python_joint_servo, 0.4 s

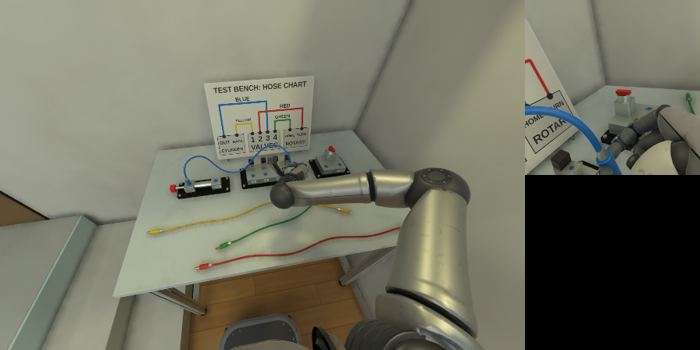R joints 102 47 58 118 22 91 5, 569 -183 114, 85 12 -52, 17 -98 5, 3, tips 13 27 90, 15 47 93, 6 38 53, -9 36 47. Torso joints 760. Base. Camera 129 -14 582, 66 -10 -74, -15 -99 0
arm.servo_j([1.784, 0.820, 1.007, 2.058, 0.381, 1.590, 0.082])
arm.gripper.move(0.003)
arm.move_thumb(0.013, 0.027, 0.090)
arm.move_index(0.015, 0.047, 0.093)
arm.move_middle(0.006, 0.038, 0.053)
arm.move_ring(-0.009, 0.036, 0.047)
torso.move(0.760)
base.move(0.000, 0.000, 0.000)

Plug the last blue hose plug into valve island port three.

arm.servo_j([1.679, 0.729, 1.010, 1.950, 0.328, 1.598, 0.235])
arm.gripper.move(0.000)
arm.move_thumb(0.015, 0.037, 0.085)
arm.move_index(0.017, 0.036, 0.086)
arm.move_middle(0.006, 0.038, 0.054)
arm.move_ring(-0.009, 0.036, 0.048)
